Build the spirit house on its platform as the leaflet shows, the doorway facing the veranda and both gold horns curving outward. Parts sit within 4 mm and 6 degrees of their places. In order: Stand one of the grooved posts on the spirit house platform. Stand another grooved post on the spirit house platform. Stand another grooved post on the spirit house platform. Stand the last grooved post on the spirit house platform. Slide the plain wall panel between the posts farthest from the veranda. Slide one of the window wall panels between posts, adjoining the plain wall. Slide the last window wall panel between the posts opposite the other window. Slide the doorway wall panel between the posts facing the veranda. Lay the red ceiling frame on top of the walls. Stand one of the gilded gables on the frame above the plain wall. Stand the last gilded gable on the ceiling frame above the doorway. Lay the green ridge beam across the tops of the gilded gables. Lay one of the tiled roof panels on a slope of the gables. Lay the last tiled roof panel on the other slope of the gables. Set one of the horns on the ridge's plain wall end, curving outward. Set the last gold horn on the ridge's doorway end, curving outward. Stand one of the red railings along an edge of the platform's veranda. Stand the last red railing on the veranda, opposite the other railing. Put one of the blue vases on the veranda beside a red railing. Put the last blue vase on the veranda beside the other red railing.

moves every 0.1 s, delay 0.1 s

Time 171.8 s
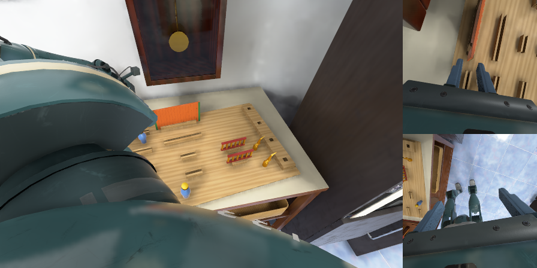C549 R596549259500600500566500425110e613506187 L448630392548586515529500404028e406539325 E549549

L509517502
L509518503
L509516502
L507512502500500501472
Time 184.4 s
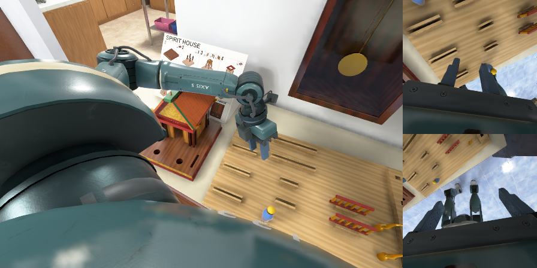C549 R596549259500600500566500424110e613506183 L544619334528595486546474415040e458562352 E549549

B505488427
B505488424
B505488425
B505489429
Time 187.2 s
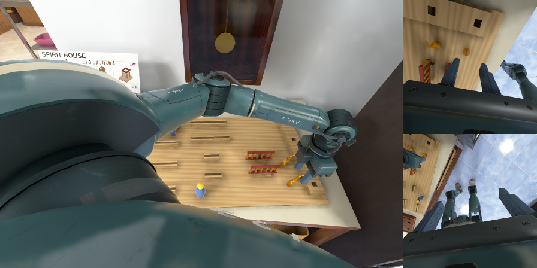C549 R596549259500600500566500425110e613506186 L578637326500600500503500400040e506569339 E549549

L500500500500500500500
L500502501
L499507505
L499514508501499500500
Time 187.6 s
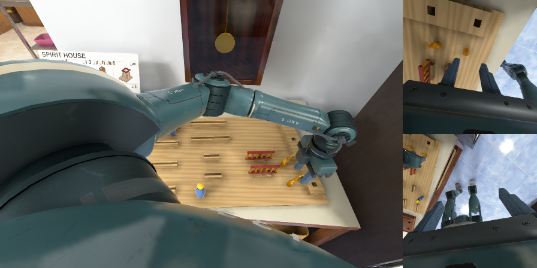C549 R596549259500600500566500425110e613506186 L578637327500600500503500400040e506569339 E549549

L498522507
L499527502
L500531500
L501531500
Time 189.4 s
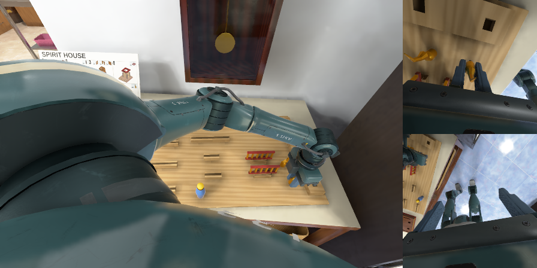C549 R596549259500600500566500425110e613506186 L577650329500600501506501400018e506574337 E549549

L484468505499492500500
L476470509500491501500
L469473511500490501500
L460475514499489500500
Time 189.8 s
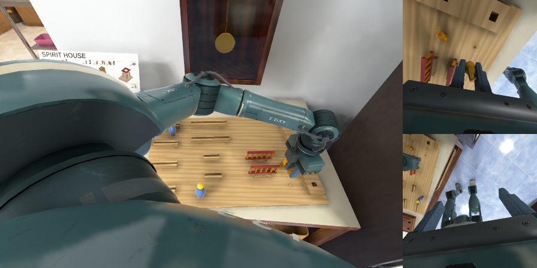C549 R596549259500600500566500425110e613506186 L570637332500600501517501401018e495568345 E549549

L452477516499488500500
L445479519500486501500
L441481520500485501500
L439482521499485501500
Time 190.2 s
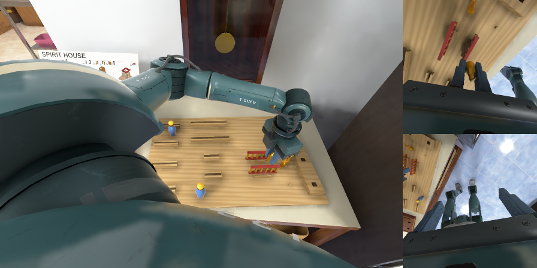C549 R596549259500600500566500425110e613506186 L549627338500600501535501406018e473563352 E549549

L438482521499485500500
L437482522499485500500
L438482522500485501500
L438483521500485501500
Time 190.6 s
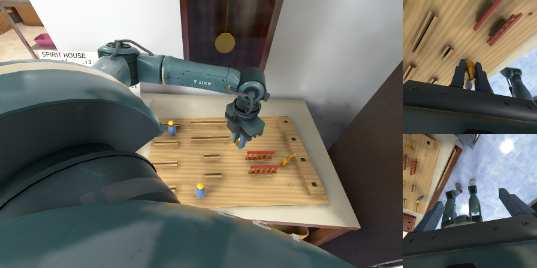C549 R596549259500600500566500425110e613506186 L523619347500600500554500416018e446555351 E549549

L438482521500485501500
L438482522499485500500
L438481522499485500500
L438482521500485500500
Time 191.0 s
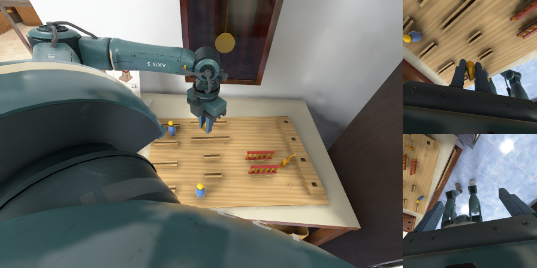C549 R596549259500600500566500425110e613506186 L497612356500600500571500430018e423543341 E549549

L438481521500485500500
L438481521500485501500e465477464
L438481521500485501500e470482464
L438482521500485500500e476484466
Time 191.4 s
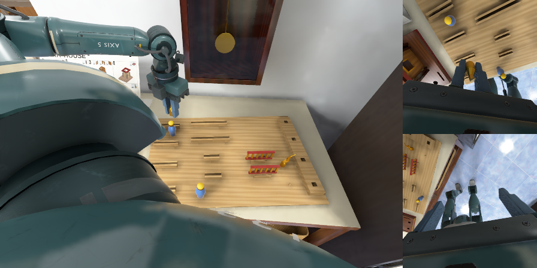C549 R596549259500600500566500425110e613506186 L471603364500600500585500447018e407532325 E549549

L438482521500485500500e481485469
L438482521500485501500e484489472
L439481521500485501500e489493479
L439482521500486500500e492494483
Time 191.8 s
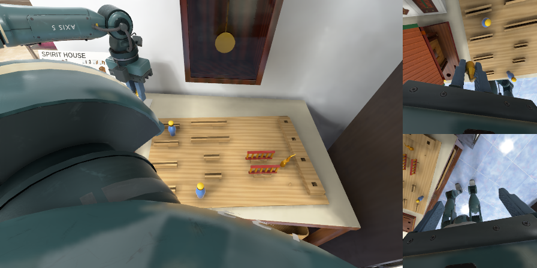C549 R596549259500600500566500425110e613506186 L446596373500600500594500467018e400527314 E549549

L439482520500486500500e494497487
L443483519500486500500
L448484518500487501500
L455487515500489501500
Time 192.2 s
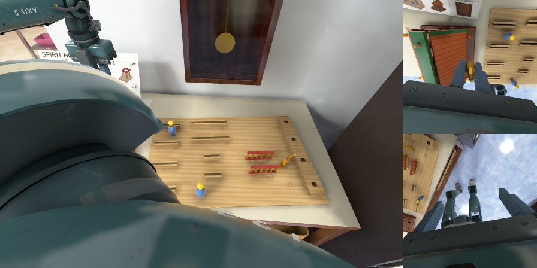C549 R596549259500600500566500425110e613506186 L421588381501600500599499487018e399526310 E549549

L462489513500491501500
L470491510500493501500
L477494508500494501500
L486501505
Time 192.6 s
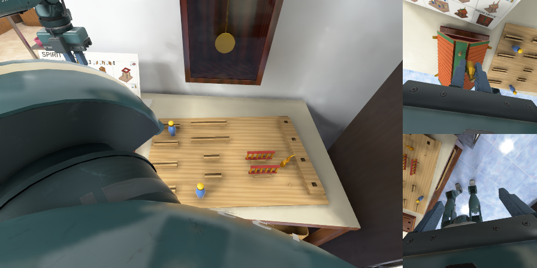C549 R596549259500600500566500425110e613506186 L406584386500600499600500500018e400526312 E549549

L493508503501498500500
L498508501
L500503500500500500500
hold
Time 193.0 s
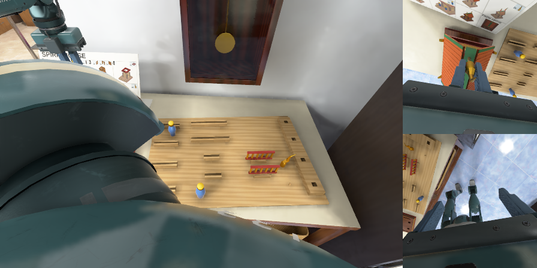C549 R596549259500600500566500425110e613506186 L403586387500600500600500502018e400526312 E549549

hold
L500501500
L500503500
L500505500
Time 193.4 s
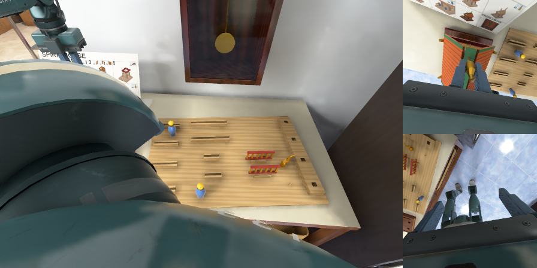C549 R596549259500600500566500425110e613506186 L403586387500600500600500502018e400526313 E549549

L500506500500500501500
L499506500
L499506500
L499506500
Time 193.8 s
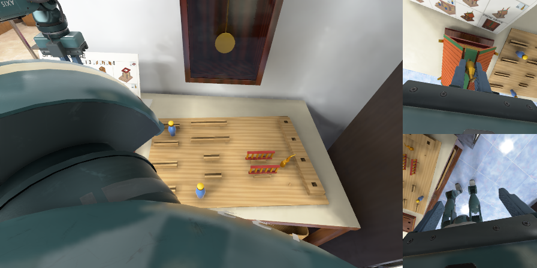C549 R596549259500600500566500425110e613506186 L403589387499600500600501502018e400526313 E549549

L500506500
L501505500
L501505500
L500506500
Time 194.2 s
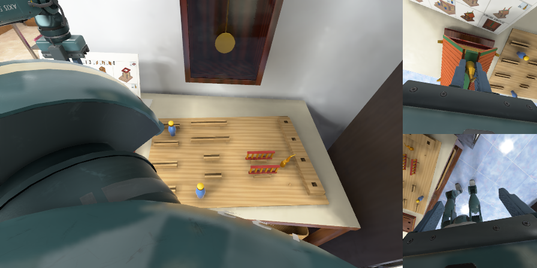C549 R596549259500600500566500425110e613506186 L403591387499600500600501502018e400527313 E549549

L500507500
L500506501e500504502
Le500503501
L500502500
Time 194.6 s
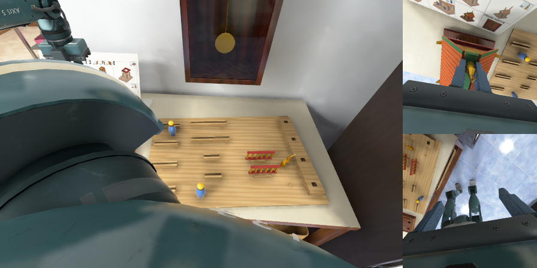C549 R596549259500600500566500425110e613506187 L403593387499600500600501502018e400528314 E549549

hold
hold
L500500500
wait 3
L500500500500500500514
hold
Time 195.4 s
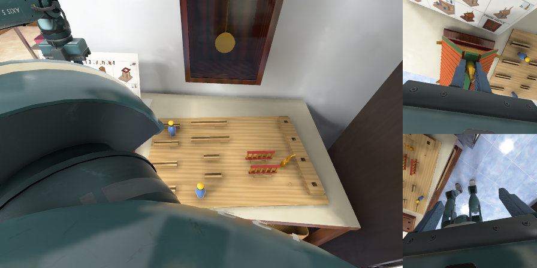C549 R596549259500600500566500425110e613506186 L403593387499600500600501502019e400527313 E549549

hold
hold
L500498500
L500490500
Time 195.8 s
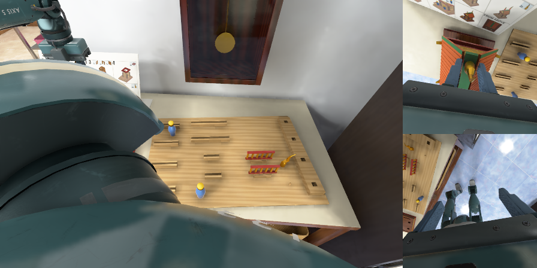C549 R596549259500600500566500425110e613506186 L403593387499600500600501502032e400527313 E549549

L499479499
L500467499
L501461500500501500509
L502460500499502500500
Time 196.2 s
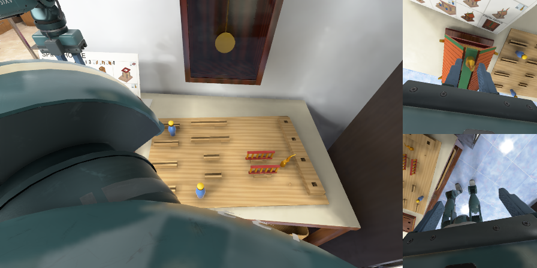C549 R596549259500600500566500425110e613506187 L403582387499600500600501502033e400525312 E549549

L504464499499503500500
L510469498500505500500e501497501
L517475496500507500500
L526481494500508500500
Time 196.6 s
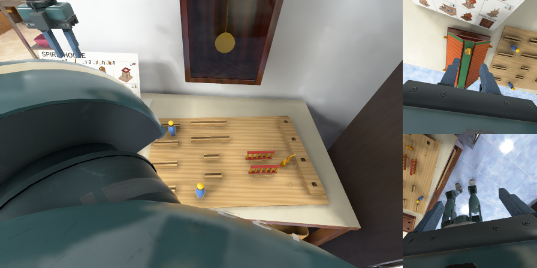C549 R596549259500600500566500425110e613506186 L406568386499600500600501496041e401523313 E549549

L534488492500509500500
L543494491500510499500
L551500489499511499500
L558506487500513500500
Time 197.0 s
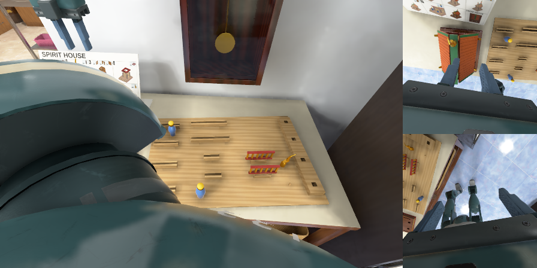C549 R596549259500600500566500425110e613506187 L421564383499600500598501483041e401522313 E549549

L562509486500514500500e505507512
L565510486500515499500e508511518
L566511486499515499500e512513524
L565512485499515499500e516514528
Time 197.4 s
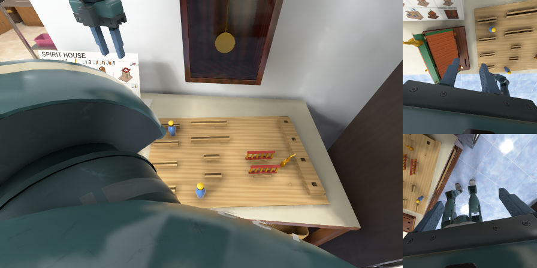C549 R596549259500600500566500425110e613506187 L447567377499600500593501463041e404525320 E549549

L565512485500515499500e521517532
L565513485500515499500e526522535
L565516485499515499500
L564519485499515499500
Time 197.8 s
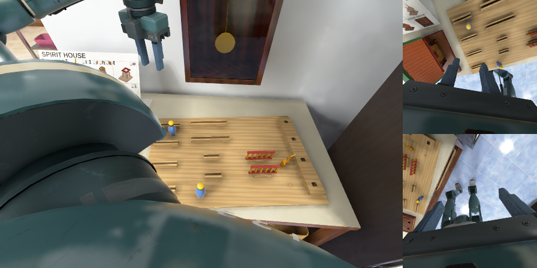C549 R596549259500600500566500425110e613506187 L474573371499600500583501444041e415535334 E549549

L563522486500514499500
L561525485500515500500
L560527486500515500500
L559530486500515500500
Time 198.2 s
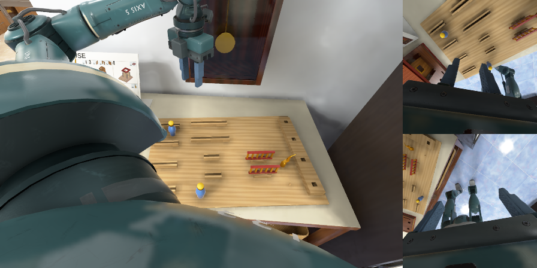C549 R596549259500600500566500425110e613506186 L500582365499600500568500427041e434548347 E549549

L558533486500515499500
L557534487500515499500
L556534487501514499500
L556534487501515499500
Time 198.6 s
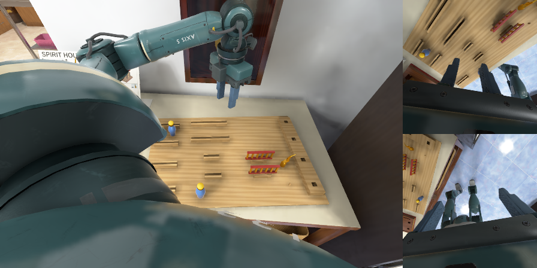C549 R596549259500600500566500425110e613506186 L524596360499600499551500414041e456560352 E549549

L556534487500515500500
L556534487500515500500
L556535487500515499500
L555535488501515499500
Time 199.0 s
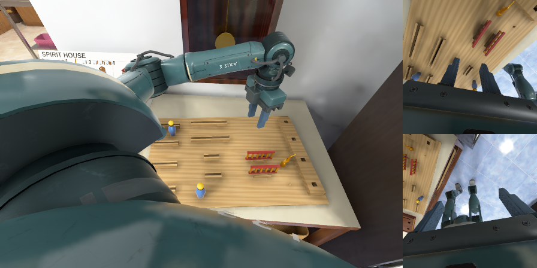C549 R596549259500600500566500425110e613506186 L548610354499600499532500405041e478568350 E549549

L552534489501514499500
L547533490500513499500
L539532491500511499500
L530530494501509499500
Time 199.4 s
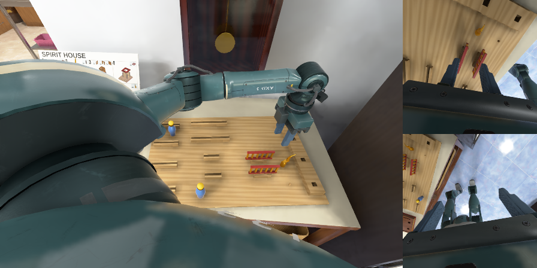C549 R596549259500600500566500425110e613506187 L569624349499600499512499401041e497572342 E549549

L521528497501508499500
L511525499500505499500
L503520500
L500511501
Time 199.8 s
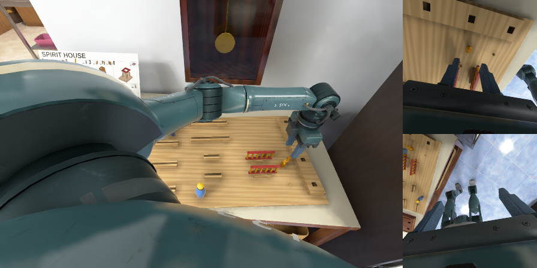C549 R596549259500600500566500425110e613506187 L577635348500600499503499400041e503574338 E549549

hold
hold
L500507502501499500500
L501515504502498500500
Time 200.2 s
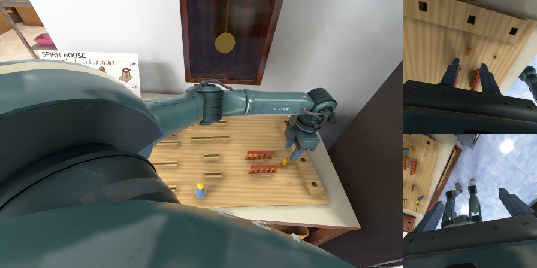C549 R596549259500600500566500425110e613506187 L577638348500600500503500400041e503575338 E549549

L501525503502498500500
L501529502
L500530500
L500527500
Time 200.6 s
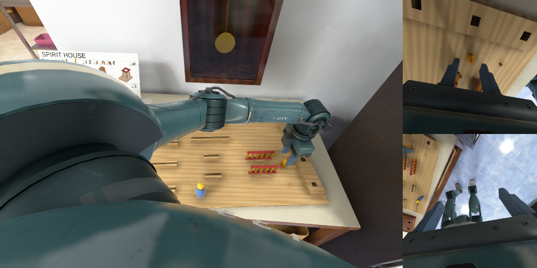C549 R596549259500600500566500425110e613506186 L577649349500600501505501400041e506578334 E549549

L500523500
L500518501500500500460
L500510500
L500504500
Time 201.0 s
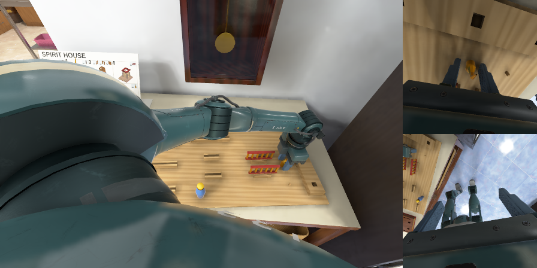C549 R596549259500600500566500425110e613506186 L577657349500600501505501400028e508580331 E549549

hold
hold
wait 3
L500493501
L500485501
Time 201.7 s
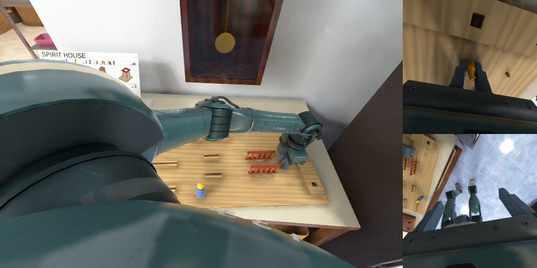C549 R596549259500600500566500425110e613506186 L577657349500600501505501400018e508580331 E549549

L500475501500502500500
L498469500500503500500
L493464500500505500500
L488462501500507500500
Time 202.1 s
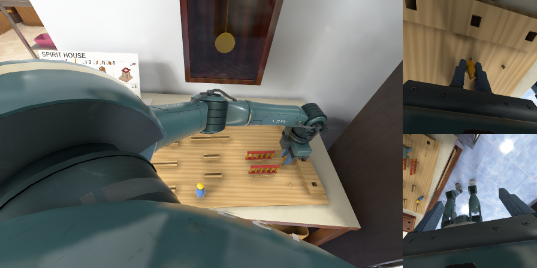C549 R596549259500600500566500425110e613506186 L576646349500600502502502400018e503576337 E549549

L480464502500508500500
L473470502499508500500
L464476503499509500500
L456481504499509501500
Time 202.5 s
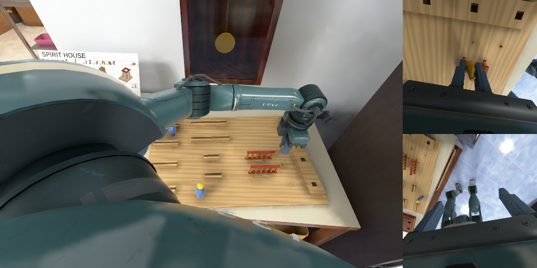C549 R596549259500600500566500425110e613506186 L567632350501600502491502400018e490572345 E549549

L449487505499510501500
L445491505500511501500
L447495505500510500500
L452497505499509500500
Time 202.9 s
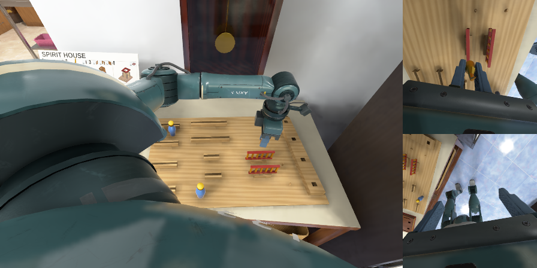C549 R596549259500600500566500425110e613506186 L546626352501600502476502403018e468569350 E549549

L459499504499508501500
L467500503500506501500
L481500502
L493500501500501500500
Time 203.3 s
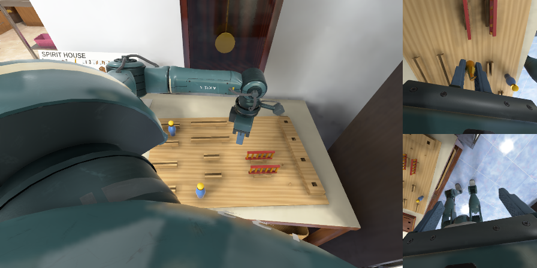C549 R596549259500600500566500425110e613506186 L530626353501600502466502406018e455565350 E549549

hold
hold
B498502500
B494506500
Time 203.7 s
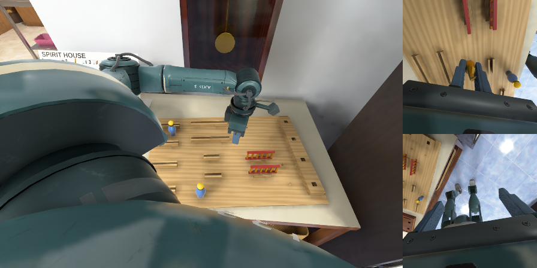C549 R596549259500600500566500425110e613506186 L530626353501600501466502406018e455565350 E549549

B487513500
B480520500
B474526499
B471531499
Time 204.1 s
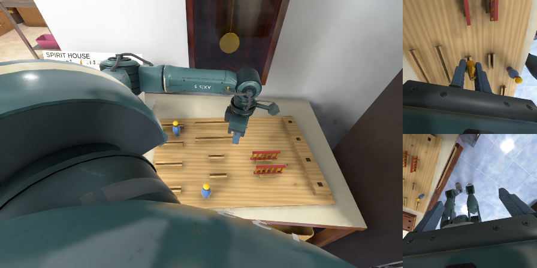C549 R596549259500600500566500425110e611506187 L529626353501600502466502406018e453565350 E549549

B467534499
B465536499
B465535499
B467534500
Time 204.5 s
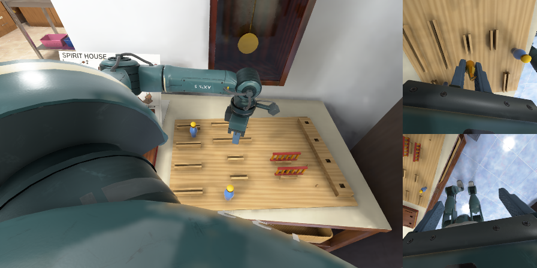C549 R596549259500600500566500425110e611506187 L530626353501600502466502406018e453565350 E549549

B470531500
B475526499
B480521499
B486514500
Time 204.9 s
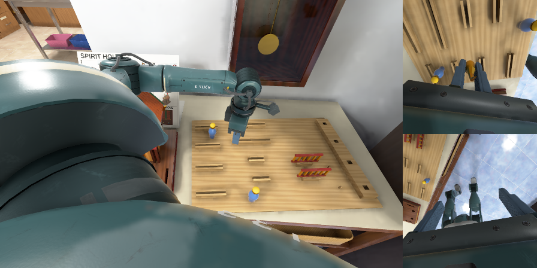C549 R597549259500600500566500425110e612506186 L530626353501600501466502406018e454565350 E549549

B492507500
hold
hold
hold
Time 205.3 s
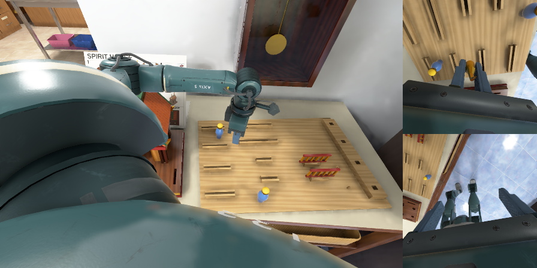C549 R596549259500600500566500425110e613506187 L530626353501600502466502406018e455565350 E549549

hold
L499500500
hold
hold
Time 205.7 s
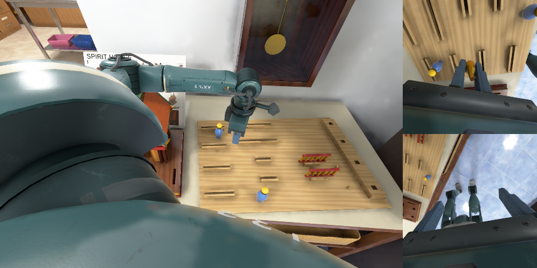C549 R596549259500600500566500425110e613506186 L530626353501600502466502406018e455565350 E549549

L498499500500501500500
L489493499500505500500
L479486498500509500500
L469480496500514500500
